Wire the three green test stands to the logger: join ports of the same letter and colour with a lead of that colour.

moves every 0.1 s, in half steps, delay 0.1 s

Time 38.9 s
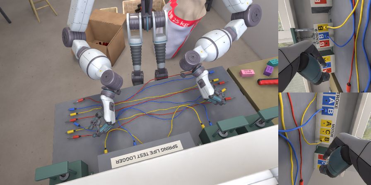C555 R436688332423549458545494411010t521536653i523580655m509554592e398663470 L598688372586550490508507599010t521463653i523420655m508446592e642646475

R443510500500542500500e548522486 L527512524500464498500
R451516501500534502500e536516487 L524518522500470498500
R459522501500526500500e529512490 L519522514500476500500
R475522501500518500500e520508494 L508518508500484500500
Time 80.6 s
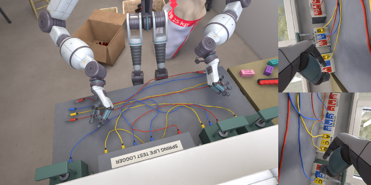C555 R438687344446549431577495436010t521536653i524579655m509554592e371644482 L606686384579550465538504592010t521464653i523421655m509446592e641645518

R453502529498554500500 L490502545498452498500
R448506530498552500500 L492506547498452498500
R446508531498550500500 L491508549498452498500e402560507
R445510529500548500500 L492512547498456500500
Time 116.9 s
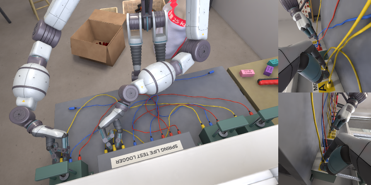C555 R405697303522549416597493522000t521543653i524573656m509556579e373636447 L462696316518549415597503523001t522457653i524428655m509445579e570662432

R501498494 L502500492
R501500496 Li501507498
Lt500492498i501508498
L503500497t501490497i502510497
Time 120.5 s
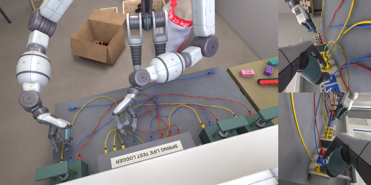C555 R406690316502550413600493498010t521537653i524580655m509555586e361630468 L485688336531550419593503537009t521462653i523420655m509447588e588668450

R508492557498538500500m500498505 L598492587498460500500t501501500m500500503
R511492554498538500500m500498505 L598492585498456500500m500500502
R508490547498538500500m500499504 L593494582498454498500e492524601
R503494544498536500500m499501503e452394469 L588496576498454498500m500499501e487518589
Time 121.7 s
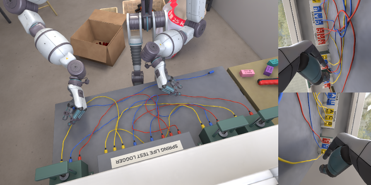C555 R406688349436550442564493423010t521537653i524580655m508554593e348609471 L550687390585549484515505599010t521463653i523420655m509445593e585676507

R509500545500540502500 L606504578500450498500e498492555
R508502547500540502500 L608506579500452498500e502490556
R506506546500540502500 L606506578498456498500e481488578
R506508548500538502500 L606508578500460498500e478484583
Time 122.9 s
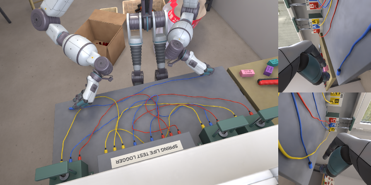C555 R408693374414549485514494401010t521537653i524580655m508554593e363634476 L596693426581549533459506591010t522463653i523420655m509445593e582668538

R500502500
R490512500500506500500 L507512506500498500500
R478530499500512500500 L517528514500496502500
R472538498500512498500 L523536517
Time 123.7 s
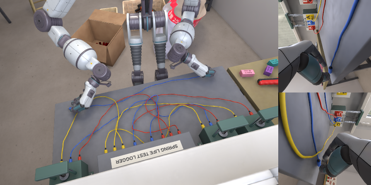C555 R401703374414550491507494400010t521537653i524580655m508554593e365637478 L601702430580550534458506590010t522463653i523420655m509445593e584666542

R498518500e503504497 L502518500
R500514500e501502494 L500514500
R500510500 L500510498
Rt501499500
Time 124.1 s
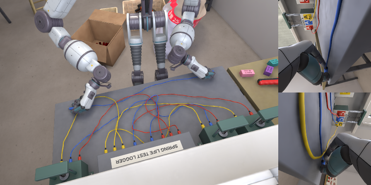C555 R401706374414550491507494400009t520537653i524579655m508554593e366638477 L601705430580550534458506590010t520463653i523420655m509445593e584666542

R500506500500500500500i500500499 L500504500
Rt502499500
hold
R500504500t503500500
Rt502504500i500497500 Lt502496500i500504500
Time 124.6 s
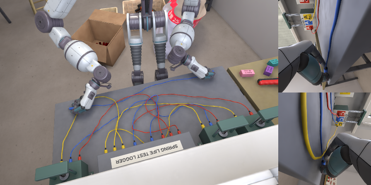C555 R401706374414550491507494400010t519537653i523580654m508554593e366638477 L601705430580550534458506590010t520463653i523420655m509445593e584666542

R502502500 L500502500i501505500
Rt502505500i500496500 L500500500t502495500
R500502500t502505500i501495500 Lt502495500i501507499
Ri501495500 Li501507499
Rt502504500i501494500 Lt501496500i501506500
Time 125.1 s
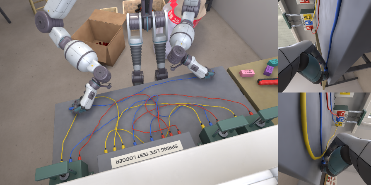C555 R401706374414550491507494400005t520541653i523578655m508554593e366638477 L601705430580550534458506590004t520459653i523423655m509445593e584666542

Rt501504500i501493500 Lt501496500i501506500
R500502502t501504500i501492499 L500500500t501500500i501502499
R503488497t501500500i501495499 L503490495t501495498i501507497m500500499e510500494
R506470489t502506498i502489497m500500499 L505472487t502489496i502512495m500501496
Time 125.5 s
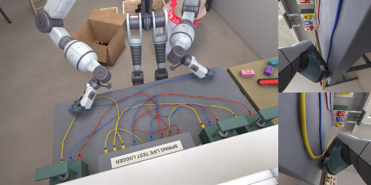C555 R401706374414550491507494400000t521544654i524574656m508554593e366638477 L601705430580550534458506590001t521457653i524426655m509445593e585666542

R518452473500494500500t501512497i502486496m501499496 L506456471500510500500
R533444460500486500500t501509497i501490497 L509452459500522500500t501494498i501506498m500500496
R556442449500474500500t501508498m500500496 L513454450500534500500i501505499m500500496
R578450443502460500500m500500496e491484465 L515460442502542500500t500493498i501507498m500500496e592474491
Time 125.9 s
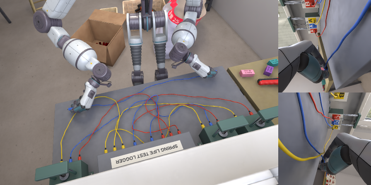C555 R405697368414550487512494401000t521543654i524572656m509554590e365636474 L602697424582550528465506593000t521457653i524428654m509446589e589665540

R587464447502452500500t501509497m500500496e487478466 L517470442502548500500t500491498i501508498m500500496
R587476456502448500500t501511497i502489497m500500496e483474474 L516478444500552500500t501490497i502510497m500500496
R583488465502446500500t501513497i502488496m500500496e481472482 L515484448500552500500t502489497i502512497m500500496
R581490468500446500500t501514496i502486495m500500496e479468483 L515486450500552500500t502488496i502513495m500500496
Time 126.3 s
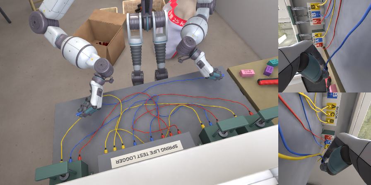C555 R425688355424549457547495412000t521543653i524572656m509554584e363632467 L606690408587549495503505600000t521456653i524427655m509446583e616655538

R576496472500446498500t502515496i503485495m500500496e478466481 L517488450500552500500m500499497
R575500473502444498500t502516495i503484494m500501497 L517492450502552502500m500499498
R575502475502444500500m500501498 L517496449502552502500t502487496i502512496m500499498
R575500475502446498500m500502498 L519496449502552502500
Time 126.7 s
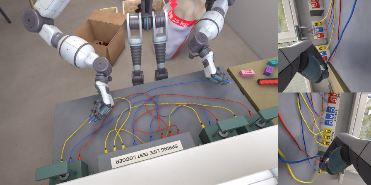C555 R441687349443549434574496433000t521544654i525572655m509554580e360627463 L609687398581549467535504594000t521456652i524428654m509445580e636643534

R576506480502446498500i502484495m500501499 L521502449502552500500
R576504478502444498500 L522502447502552500500e597396450
R581508477502444498500 L523506444502554502500e581404446
R585510476502446498500 L523506440502554502500e563420448
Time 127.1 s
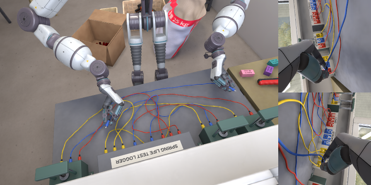C555 R459687343473549417594497467000t520544653i524572656m509556579e359623457 L612687385564549440567503574000t521456652i524428654m509444578e657623525

R590516475504446501500 L524512438502552502500e542446450
R595516470504448501500 L524516436502550502500
R594522465502454498500e537484404 L527524434502546500500
R588528462502464498500e548492404 L527530432502542500500
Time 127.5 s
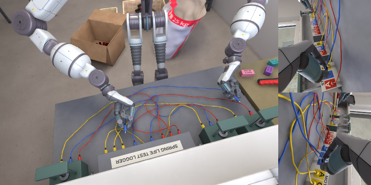C555 R480689337506549413600498505000t520544653i524572656m509556579e362619441 L615689371537549421590503544000t521456652i524427654m509444578e667611515

R569528458502476498500e547494416 L522530437502530500500
R542524456e540500437 L516526444502514500500
R519518467e526502465 L508516463
R507508487e512502484 L503506486
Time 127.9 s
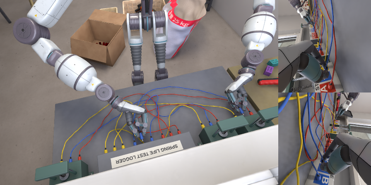C555 R496694329522549416597497523000t520544653i524572656m509556579e372619425 L618695357519550415597503524000t521456652i524427654m509444578e666616505

Rt503511497i502488496e503498497
R499500504t502507498i501492497 Lt501492498i501509498
Lt501496499i500505499
Lm500500501
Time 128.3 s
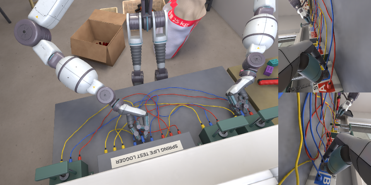C555 R497695327522550416597497523000t521543654i524572655m509556579e373619423 L619695356519550415597503524000t521456652i524427655m509444578e666617503

Rm500500501
R500502500 L500500500i501506498
hold
L502502500
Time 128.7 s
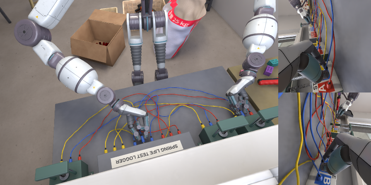C555 R497695327522550416597497523001t521543653i524572655m509556579e374619423 L619695356519550416597503524001t521457653i524427655m509444579e666617503

R500502500
hold
R502500500
R504498499502508502500e503510503 L498498498
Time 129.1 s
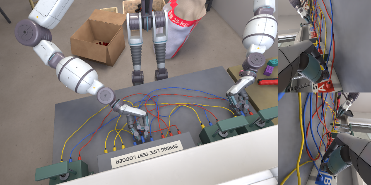C555 R497696327522550416597497523001t521543653i524572655m509556580e374620423 L619696356519550416597503524001t521457653i524427655m509444579e666617503

R505498495502512502500 L499496496500498500500
R506500493502510500500t501509498i501491498 L500498490
R503496486t501508498 L503498486
R503500486 L503502486
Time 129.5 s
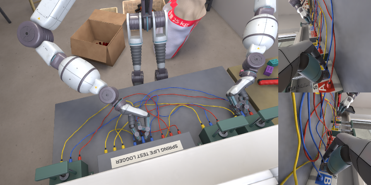C555 R498695326516551415598497517001t521543654i524572656m509556580e375622423 L619695354520550416597503525001t521457653i524427655m509444579e666617501

R503500486 L503502488
R503500488 L502500490
R502500492 L502500492t501494498
Rt501509497i502490496 Lt501492498i501507498
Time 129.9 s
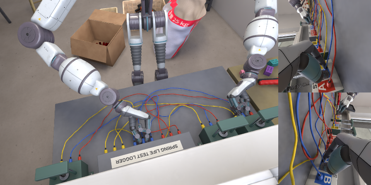C555 R499695324516551415598497517000t521543654i524572656m509556580e376622422 L620695352520550416597503525000t521457653i524428655m509444579e666617500

Rt501511497i502488496m500500499 Lt501491498i501508498
R499502494t501513497i502487496 Lt501490497i502510497
Rt501514496i502486496 Lt501489497i502512496
Rt501519494i503482493 Lt501484495i503516494
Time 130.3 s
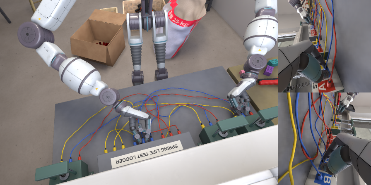C555 R499695324516551415599497517000t521543654i524572656m509556579e376622422 L619695352520550416597503525000t522456653i524427655m509444579e666617499

R500504492t503528489i505472488m500500501 L503500495t502475491i504525490
R500504490t503531488i506469486 L504500493t503472489i505527488
L504500491i505528488
R500502490t504530488m500500499 L504502491
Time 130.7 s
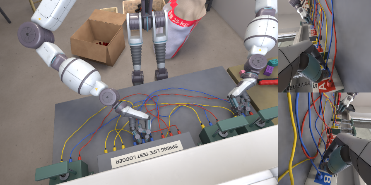C555 R499695323516551415598497517000t521544653i525571655m509556580e376622421 L620695352520550416597503524000t521455652i524428654m509444579e666617499

R501502488i506469486 L505502489
R503502486 L505502487
R503502484 L505502485
R502502480 L506502481
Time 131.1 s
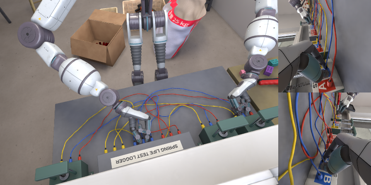C555 R499695323516551416598497517000t521544653i524571655m509556579e377621421 L620695351520550416597503524000t521455652i524428654m509444579e666617498

R503504478 L507504479
R502504480 L507504479
R502504480
hold
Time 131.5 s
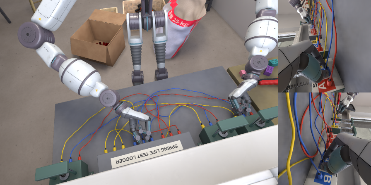C555 R499695322516551416598497517000t521544653i524571655m509556579e377621420 L620695350520550416597503524000t522455652i524428654m509444579e666617497

hold
R502504490t502516495i503484494 L502502490t501486495i502514495
R500502498t499500500i500499500 L498500498t500499500i500501500
R500502500t500499500i500501500 L498500498t500501500i500499500
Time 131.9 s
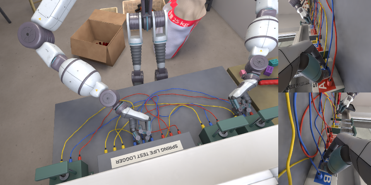C555 R499695322516551416599497517000t521544653i524571655m509556579e377621420 L620695350520550416597503524000t522456653i524428654m509444579e667617497

R500500500 L500498500
R498486508t501500500i500501500 L498486508t500500499i500499500
R496470518t501500500 L496470518i500499500
R494454529t500496499i499505499m500500501 L491454531t500504500i499496500m500500501
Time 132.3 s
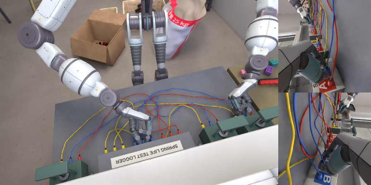C555 R499693323516551415599497517003t521542654i524573656m509556579e375620421 L620693351520550416597503525002t522457652i524426655m509444579e668614499

R491444541t500494499i499507499m500500502 L489444541t500505501i499495500m500499504
R488438546t500495500m500498509 L490438547m500500506
R489436551i500503500m500499506 L487436550t500503501m500501505
R489440549m500499509 L487440548i500499500m500502508
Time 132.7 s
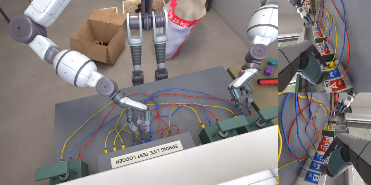C555 R497681332516551415599497517010t521537653i523580655m509554584e367612425 L618681360520550416597503525008t522462653i523421655m509444584e673600505

R490446545m500500506e468460517 L488446545m500501506
R491456541m500500506 L491456539m500500506
R493464533 L493464531
R495476523 L495476523m500500502
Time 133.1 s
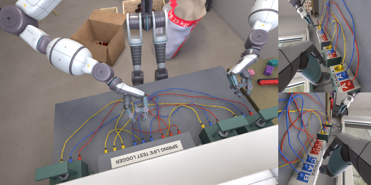C555 R494670342516551415598497517011t521536654i524580655m509554591e361605429 L615670370520550416597503524010t522463654i523421655m509446591e676590512

R498486510m500500501
L500498502
hold
L500498498
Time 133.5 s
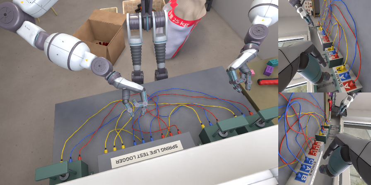C555 R494668344516551415598497517010t521536654i524580655m509554593e360604429 L615668372520550416597503524010t522463654i523421655m509446592e676589514

hold
hold
R500496500 L500498502
L500496500
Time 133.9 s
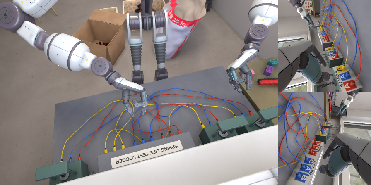C555 R494668344516551415598497517010t521536654i524580655m509554593e360604429 L615667372520550416597503524010t522463654i523421655m509446592e676589513

R500498500
L500500500
hold
hold
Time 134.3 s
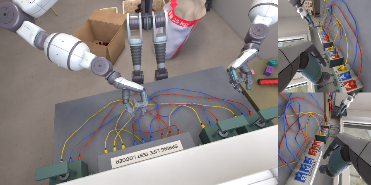C555 R494667344516551415598497517010t521536654i524580655m509554593e360603429 L615667372520550416597503525010t522463654i523421655m509446592e676588513

hold
hold
hold
hold
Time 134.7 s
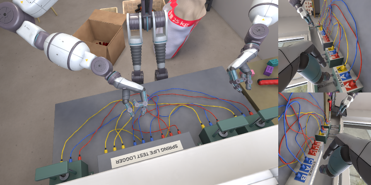C555 R494667344516551415598497517010t521536654i524580655m509554593e360603429 L615667372520550416597503524010t522463654i523421655m509446592e676588513

hold
hold
hold
hold
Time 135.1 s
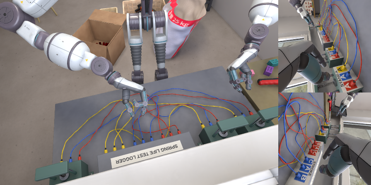C555 R494667344516551415598497517010t521536654i524580655m509554593e360603429 L615667372520550416597503524010t522463654i523421655m509446592e676588513

done
